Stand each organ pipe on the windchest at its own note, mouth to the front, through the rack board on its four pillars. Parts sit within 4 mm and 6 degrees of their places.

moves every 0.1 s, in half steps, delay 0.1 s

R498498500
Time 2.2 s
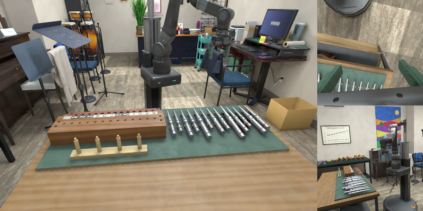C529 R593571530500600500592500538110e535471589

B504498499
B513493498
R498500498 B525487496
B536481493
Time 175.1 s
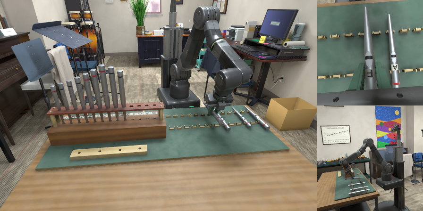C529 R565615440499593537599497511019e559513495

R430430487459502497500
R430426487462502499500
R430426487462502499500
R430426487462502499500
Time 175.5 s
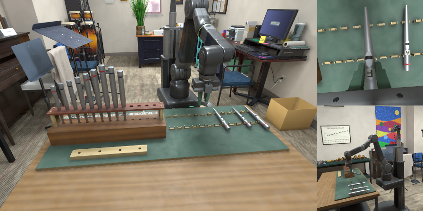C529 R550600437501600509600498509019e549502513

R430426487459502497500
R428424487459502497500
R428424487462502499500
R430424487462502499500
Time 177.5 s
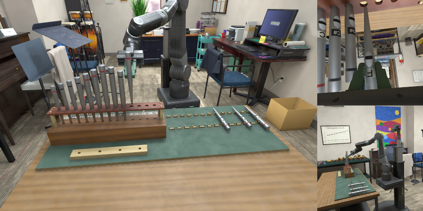C529 R472563424503550413600500504019e527494539

hold
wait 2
R506498501
hold
hold
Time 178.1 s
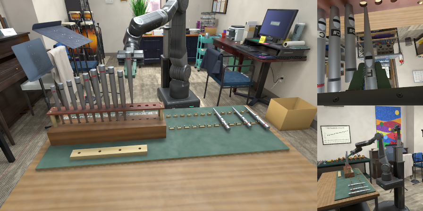C529 R472563424503550413600500504019e527494539

hold
R496510500500502500500
R494522499500504502500
R494536499
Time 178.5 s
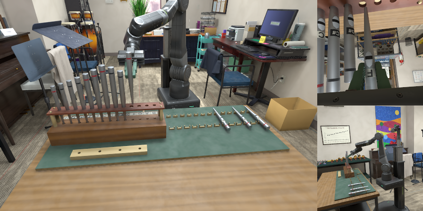C529 R472564424503550413600500503019e527495539

R498544500
R500550502
R502548502
R502544502
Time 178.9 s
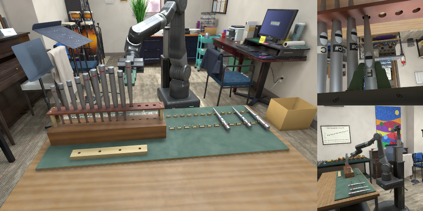C529 R471573424501550413600501502019e524495535

R500538502
R500530502
R500522502
R502518502
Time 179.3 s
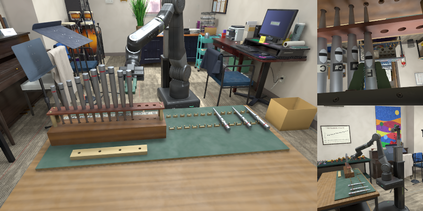C529 R471582424501550413600501502019e521497532

R502516502
hold
hold
R502498500
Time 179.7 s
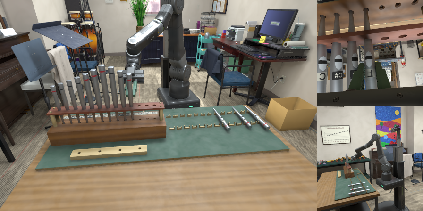C529 R471585424502550413600500502019e520497530

hold
hold
hold
R500498502500500500510
R500498502500500500503
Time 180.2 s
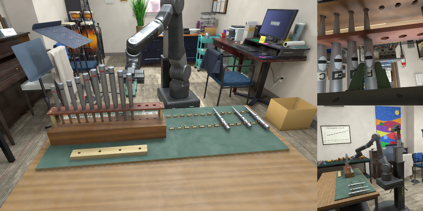C529 R471585424502550414600500502019e520497530

hold
R502498514
R502496532
R504492550
